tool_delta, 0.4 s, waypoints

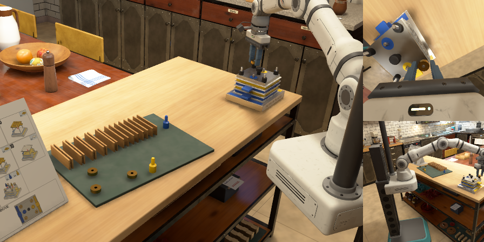R 341 636 1730, -1 100 -1, -41 1 91, 35. Base. Camera 775, 3 48 88, 100 -5 0

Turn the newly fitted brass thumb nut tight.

R500500501500500407501
